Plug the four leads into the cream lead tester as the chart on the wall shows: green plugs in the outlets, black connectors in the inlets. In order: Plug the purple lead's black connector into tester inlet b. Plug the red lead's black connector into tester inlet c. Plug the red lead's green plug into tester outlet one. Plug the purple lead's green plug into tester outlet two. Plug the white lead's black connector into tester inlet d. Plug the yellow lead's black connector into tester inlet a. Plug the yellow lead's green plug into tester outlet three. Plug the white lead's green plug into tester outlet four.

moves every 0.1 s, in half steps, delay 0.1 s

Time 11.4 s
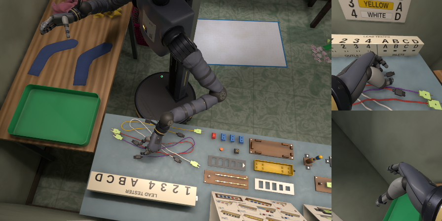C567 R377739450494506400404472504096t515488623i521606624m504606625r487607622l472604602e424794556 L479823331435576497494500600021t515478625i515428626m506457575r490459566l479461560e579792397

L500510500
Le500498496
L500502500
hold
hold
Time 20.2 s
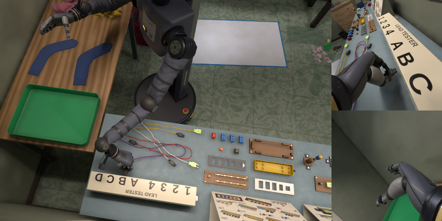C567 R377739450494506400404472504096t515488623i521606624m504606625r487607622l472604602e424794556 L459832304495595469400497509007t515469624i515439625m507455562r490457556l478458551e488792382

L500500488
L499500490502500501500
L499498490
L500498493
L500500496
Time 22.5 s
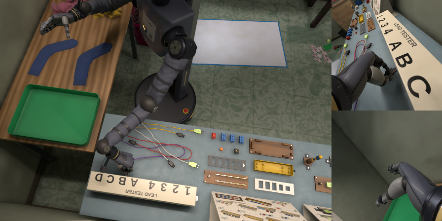C567 R377739449494506400404472504096t515488623i521606624m504606625r487607622l472604602e424794556 L459832304492596472401494509007t518469624i515439625m507455562r490457556l478458551e488791381

L500498500t501479493
L499500497
hold
L499500497
hold
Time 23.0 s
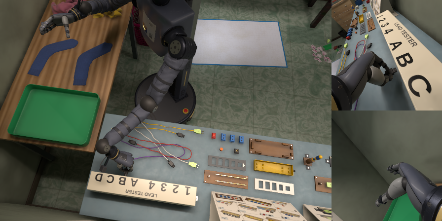C567 R377739449494506400404472504096t515488623i521606624m504606625r487607622l472604602e424793556 L459832304492596472401494509007t517469624i515439625m507455562r490457556l478458551e488791381

L500498500
hold
hold
L501498503501508498500
L500498504501516498500
L500498500501512498500
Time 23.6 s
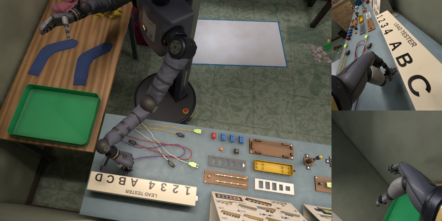C567 R377739449494506400404472504096t515488623i521606624m504606625r487607622l472604602e424793556 L459832304492596473401495511007t517469624i515438625m507455562r490457556l478458551e489791381

L500498493
L499498487
L498500489
hold
L501500498t501480493
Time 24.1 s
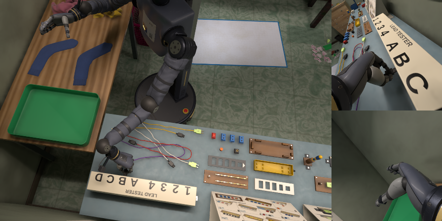C567 R377739449494506400404472504096t515488623i521606624m504606625r487607622l472604602e424793556 L458832302491596474401496517007t516469624i515438625m507455562r490457556l478458551e489791380

hold
hold
hold
L499500497
L499500494
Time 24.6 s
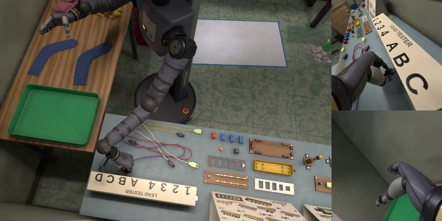C567 R377739450494506400404472504096t515488623i521606624m504606625r487607622l472604602e424794556 L458831302491596474401496516007t516468624i515438625m507455562r490457556l478458551e489791380

hold
hold
hold
L499502497
hold
hold
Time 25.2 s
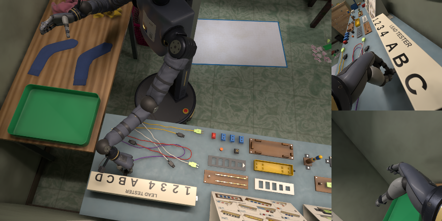C567 R377739450494505400404472505096t515488623i521606624m504606625r487607622l472604602e424794556 L458831302491596474401496516007t515468624i515438625m507455562r490457556l478458551e489791380

L500502493
L499502490
L499502487
L497502482
L497504482
L495504485499502502500
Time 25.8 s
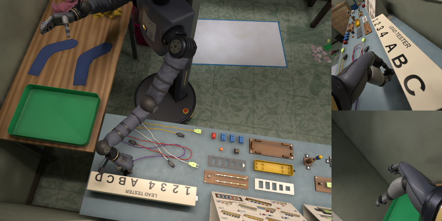C567 R377738450494505400404472505096t515488623i521606624m504606625r487607622l472604602e424794556 L458831300492596474401496516007t513468624i515438626m507455562r490457556l478458551e488789379

hold
Lt507480493
hold
hold
L499502494t504490497i502511497
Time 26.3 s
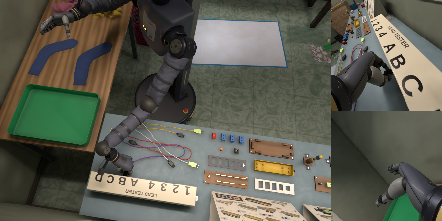C567 R377738450494505400404472505096t515488623i521606624m504606625r487607622l472604602e424794556 L458831300491596474402496517007t512468624i515438626m507455562r490457556l478458551e488789378

L499502497t499500500i500501500
Lt500501500i500498500
L498502499497500501500t500502500i500497500
L499502509488498500500t501503500i500497500
L500504519478498500500t501504500i500497500
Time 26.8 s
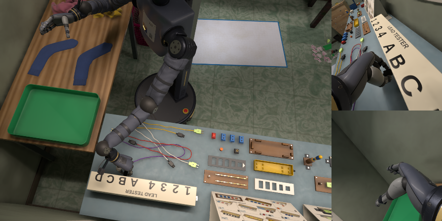C567 R377739449494506400404472504096t515488623i521606624m504606625r487607622l472604602e424794556 L458832299491595472402496517011t512470624i515435626m507455562r490457556l478458551e489789379

L502504523473498502500t500503500
L502504523473498502500
L500506522473498502500t501500500m500501502r500501502l500501501
L500506519471498501500m500501507r500502504l500502504
L502506520471498501500t502500500m500502507r500501503l500501503e524524525
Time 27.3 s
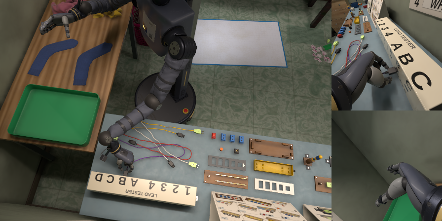C567 R377739450494506400404472504096t515488623i521606624m504606625r487607622l472604602e424793556 L458832304490586449401498516015t513474624i515432626m507456563r490457557l478459551e494799388

L502504520476498501500m500500503r500503504e524520522
L501502513485498502500m500500502r500503504l501502503
L500502504t501500500m500500502l501502503
Lr500500502l501501503
Lm500500502r500500502
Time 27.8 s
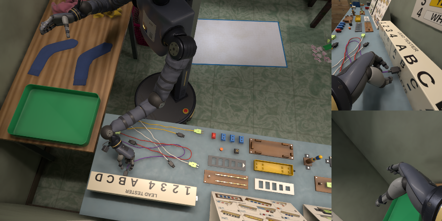C567 R377739450494506400404472504096t515488623i521606624m504606625r487607622l472604602e424793556 L458833307490577437401499514014t514473624i515432626m507457570r490461563l479461556e498803393

Lt500496500i500506499m500499504r500499503l500500503
Li500507499
Lt500496500i500506500
Lt500496500i500504500
Li500504500
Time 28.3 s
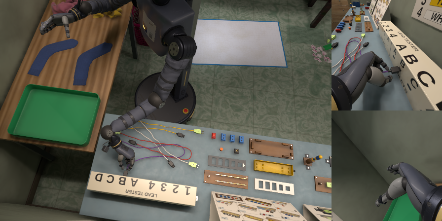C567 R377739450494506400404472504096t515488623i521606624m504606625r487607622l472604602e424793556 L458833307490577437401499514007t515469624i515438626m507456574r490460566l478461559e498803393

Lt500496500i500501500
Lt500496500i500499500
Lt500496500
Lt500496500
Lt500496500
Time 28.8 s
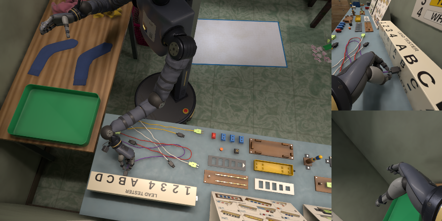C567 R377739450494506400404472504096t515488623i521606624m504606625r487607622l472604602e424793556 L458833307490577437401499514002t515464624i515438626m507456574r490460566l478461560e498803393

Lt500496500
Lt500496500
Lt500496500
Lt500496498i501507498
Lt501488495i502515495m500500497r500499498l501499498
